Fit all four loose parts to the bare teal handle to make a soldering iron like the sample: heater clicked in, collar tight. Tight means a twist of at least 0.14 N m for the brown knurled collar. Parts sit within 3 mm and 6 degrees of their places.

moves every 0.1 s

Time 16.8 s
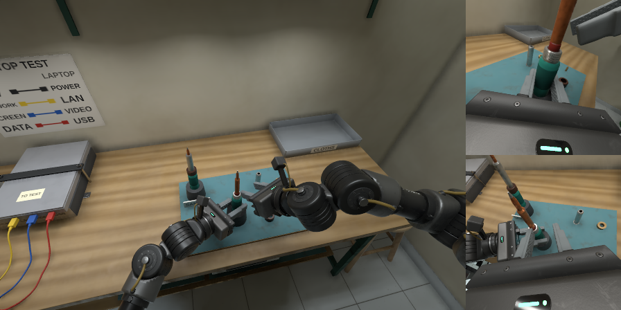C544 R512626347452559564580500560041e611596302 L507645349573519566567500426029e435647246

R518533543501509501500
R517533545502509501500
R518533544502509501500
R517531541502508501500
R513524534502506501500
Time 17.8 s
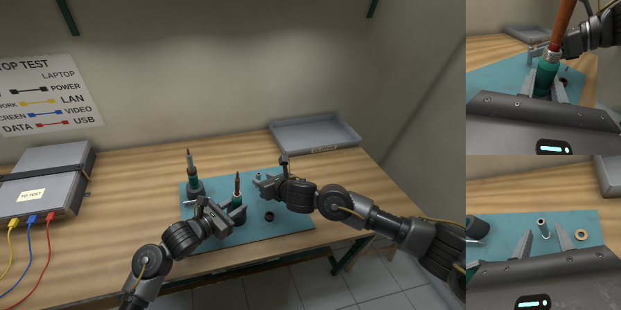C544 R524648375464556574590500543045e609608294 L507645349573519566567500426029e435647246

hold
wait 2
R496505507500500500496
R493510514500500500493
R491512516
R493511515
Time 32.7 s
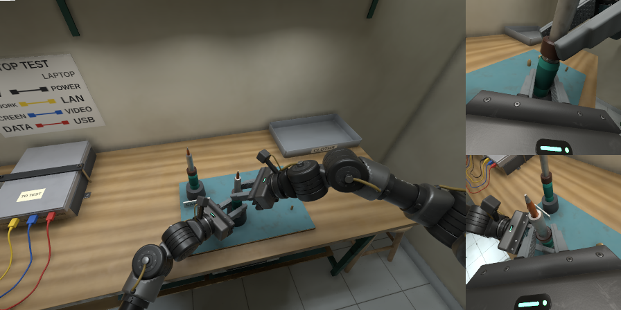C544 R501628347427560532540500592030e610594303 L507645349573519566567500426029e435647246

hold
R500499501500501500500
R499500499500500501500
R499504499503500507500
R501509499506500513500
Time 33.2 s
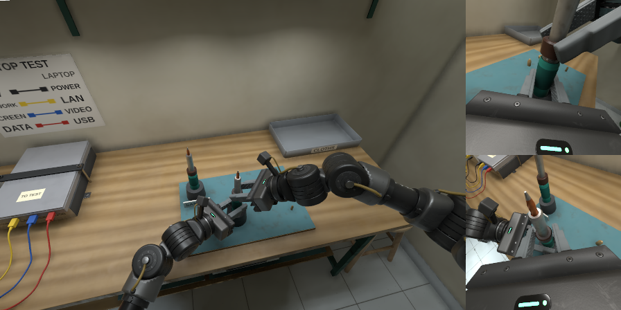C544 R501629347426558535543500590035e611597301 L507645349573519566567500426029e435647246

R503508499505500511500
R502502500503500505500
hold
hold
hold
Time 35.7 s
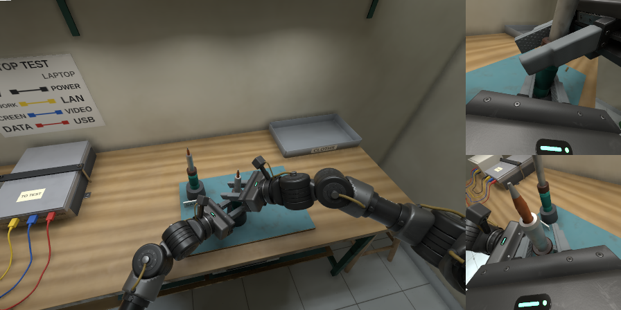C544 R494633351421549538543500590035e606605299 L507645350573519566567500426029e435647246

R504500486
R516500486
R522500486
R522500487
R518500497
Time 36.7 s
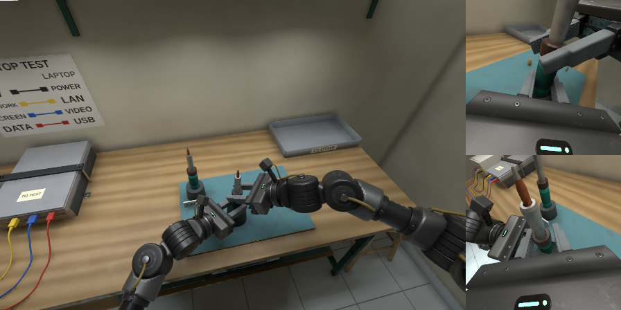C544 R497633350421548537542501591037e609604297 L507645350573520566567499426029e435647247

R483500504
R491500493
R504500486
R516500486
R522501486
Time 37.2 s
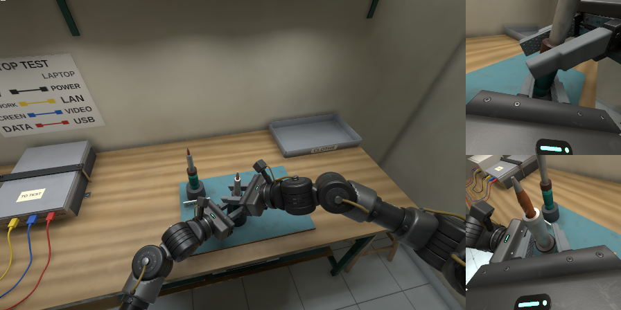C544 R496633348421549538543500590036e609605296 L507645349573518566567501426029e435647246

R523501488
R518501497
R510500507
R496500514
R484500515
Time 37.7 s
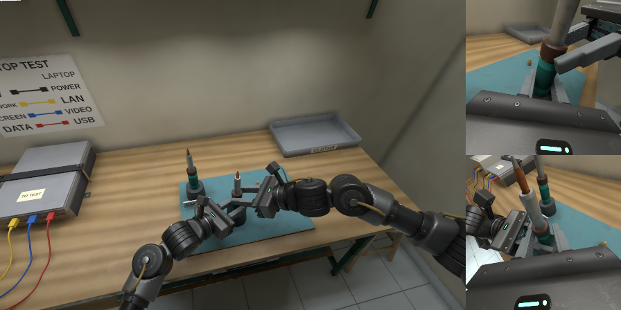C544 R502633348421548537543500590037e613604294 L507645350573520566567499426029e435647247

R478500515
R478500513
R483500504
R491500494
R503500486
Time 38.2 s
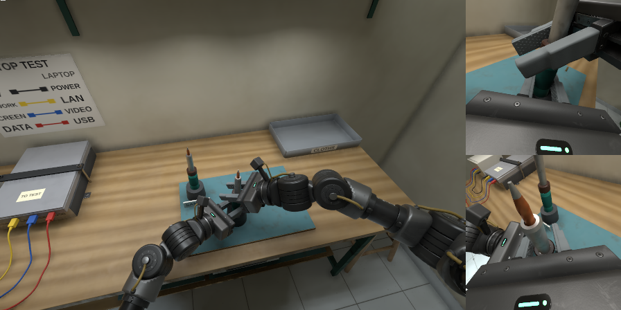C544 R493633350421549538543500590036e605606298 L507645349573519566567500426029e435647246

R516500486
R523500486
R522500487500499500500
R513499494500492500500
R504497502500486500500
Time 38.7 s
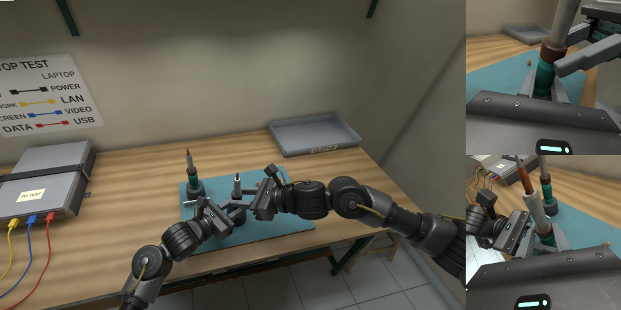C544 R502633345420548535540500592036e614604294 L506645349573519566567501426029e435647246

R499497505499488500500
hold
hold
hold
hold
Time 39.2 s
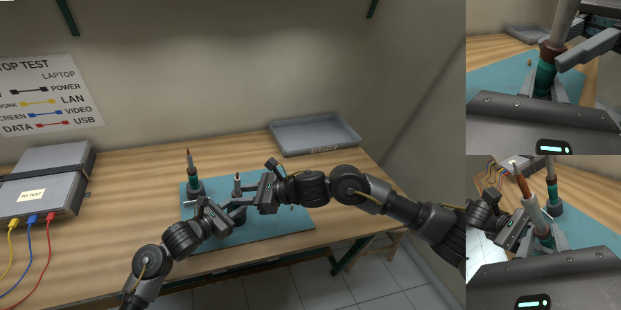C544 R501632346417549526530500595035e613601297 L507645349573519566567500426029e435647246

R504502503500508500500
R506504506500515500500
R498504508500512500500
R487502512
R478501516
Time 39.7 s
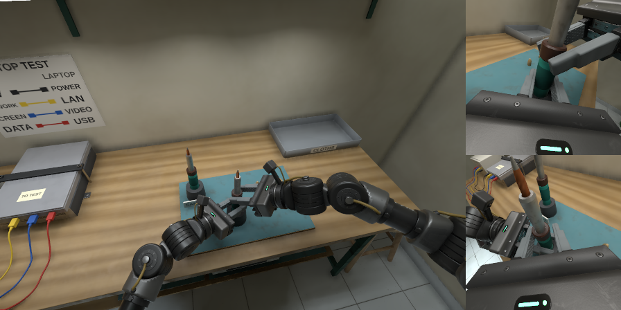C544 R500633349421548537542501591036e611605296 L506645350572520566567500426029e435647247

R477500514
R482500505
R490499494501501500500
R503500487
R516500486
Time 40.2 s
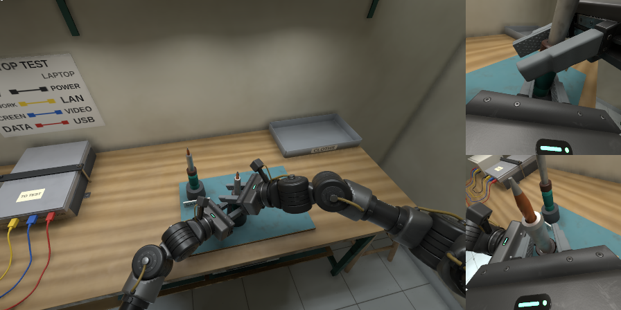C544 R494633349421549538543500590036e606606297 L507645349573519566567501426029e435647245

R523500486
R523500487500499500500
R514498495500493500500
R505497502500486500500
R500497505500488500500
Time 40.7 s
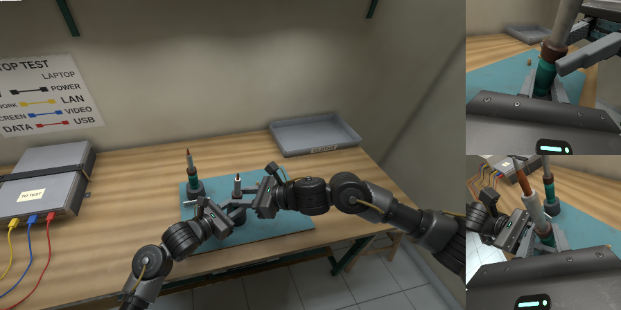C544 R502633346418548530534500594035e613603295 L507645349573519566567500426029e435647246

hold
hold
hold
hold
R500500501500500500492
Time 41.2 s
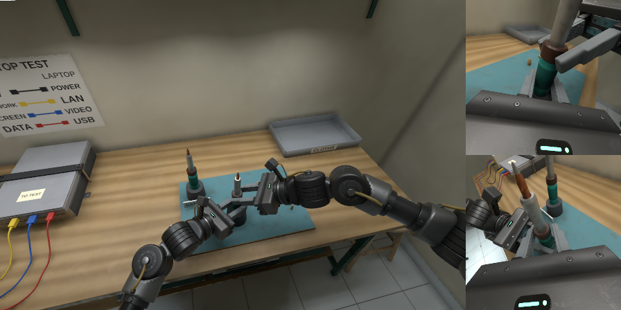C544 R502632346417548527530500595035e613601296 L507645349573519566567500426029e435647246

hold
hold
R500500501500501500492
hold
hold
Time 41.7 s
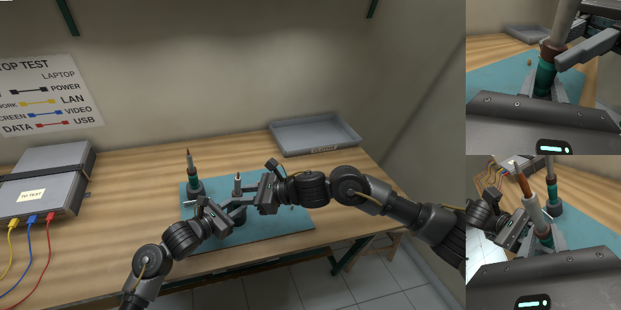C544 R502632346417548527530500595031e613601296 L507645349573519566567500426029e435647246

R500500500500501500500
R500500501500508500500
R500500501500516500500
R501500501500521500500e499514490
R501500501500522500500
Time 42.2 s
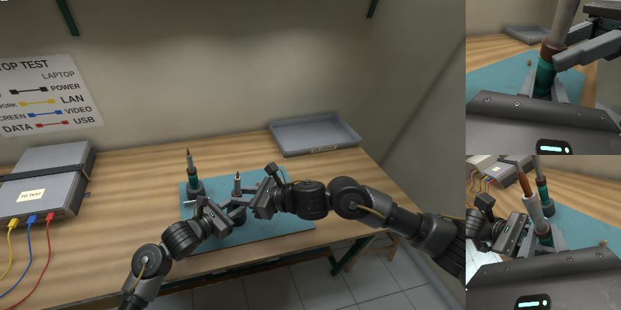C544 R502632346424549544550500587030e613605293 L506645349573519566567500426029e434647246

R500500502500521500500
R499500502500521500500
R500500503501522500500
R500499502501522500500
R501499502501522500500
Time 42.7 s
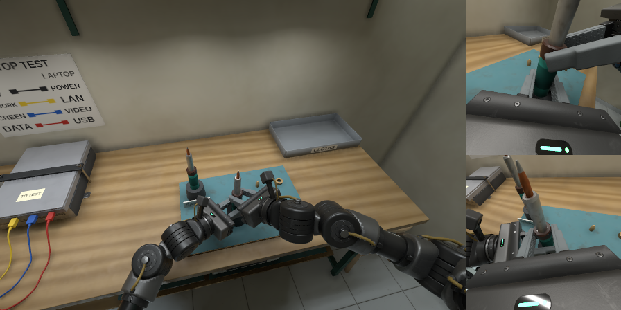C544 R502632347445548568578500563031e607615289 L507645349573519566567500426029e434647246

R501499501500520500500
R501501500500513500500
R501500500
hold
hold
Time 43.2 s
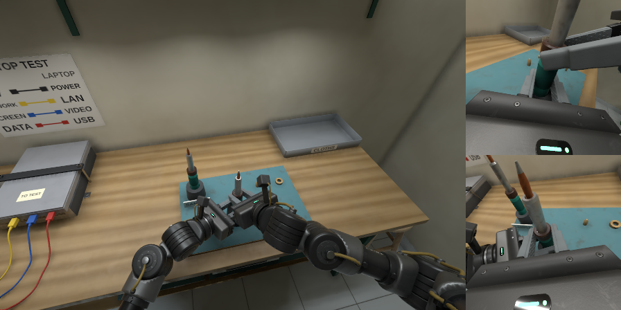C544 R502632347456549575586500550030e599623284 L507645349573519566567501426029e435647246

R500500500500500500520 L500500501499499500521
hold
hold
hold
hold
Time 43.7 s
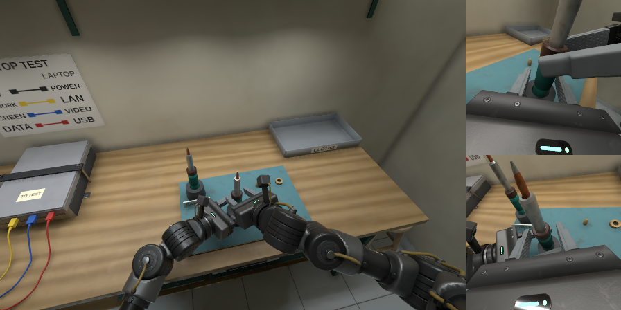C544 R502632347456549575586500550050e599623284 L507645350572519566568500426050e435647246

hold
R503498494 L496499496
R510496483 L490498490
R518492475500498499500e525488496 L483496485
R524488476499495499500e542460516 L480494481499499501500
R528484481498493498500e549437531 L478492480498498502500
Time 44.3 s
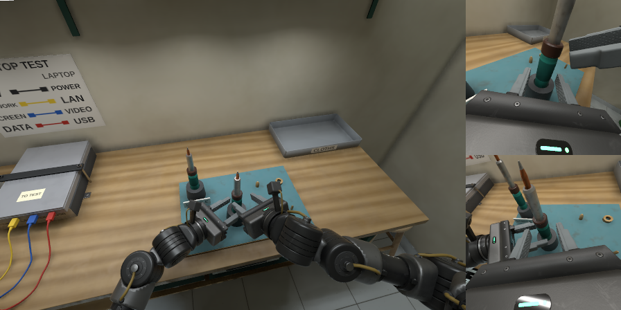C544 R508629339454549574585500553050e609617285 L501643344572520567568500427050e430647241

R529486485496492497500e543430533 L477491480496495504500
R528487490495492497500e534432526 L474487481494492506500
R520492494496494498500e522450516 L477486482494492506500
R510496498e511474508 L482488486495493505500
R503500500e502490504 L489493492496495503500
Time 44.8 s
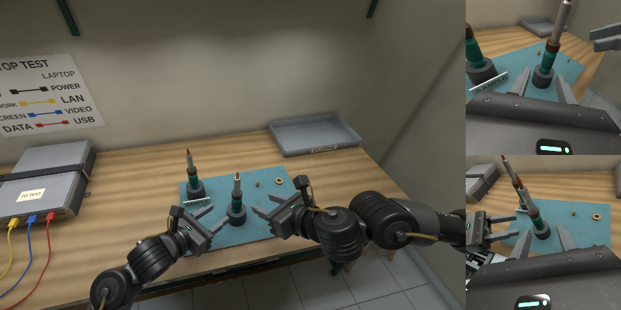C544 R519623335448554566579500562050e624591295 L490638335562532572576500435050e425646233

Re499496502 L495497497
hold
hold
R500500499
hold
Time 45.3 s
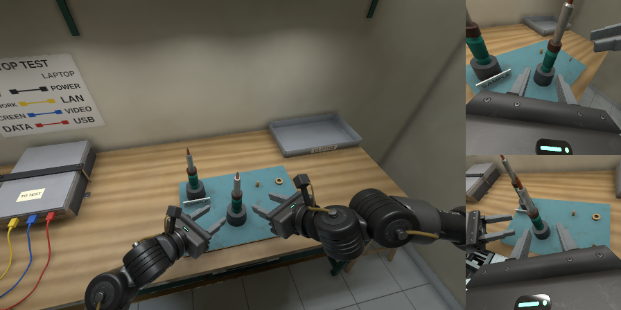C544 R519623335448554566579500562050e624591295 L488637334560534572577500436050e425646232

hold
hold
hold
hold
hold
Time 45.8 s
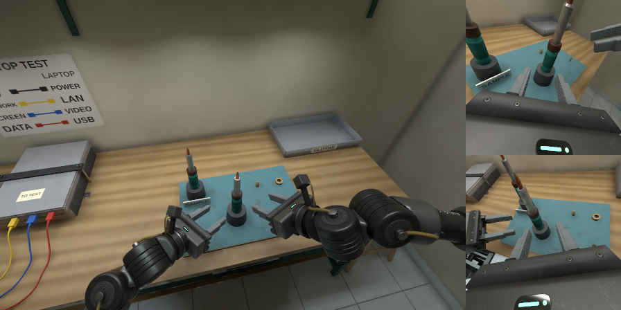C544 R519623335448554566579500562050e624591295 L488637334560534572577500436050e425646232

hold
hold
hold
hold
hold
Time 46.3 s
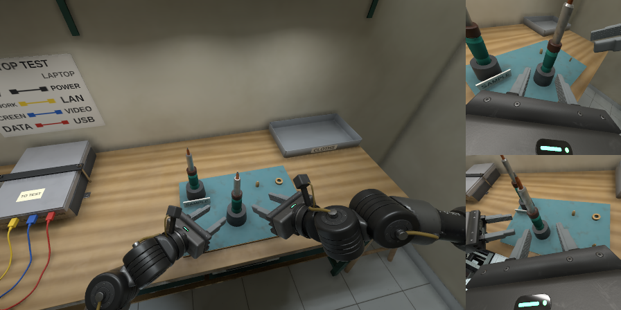C544 R519623335448554566579500562050e624591295 L488637334560534572577500436050e425646232

done
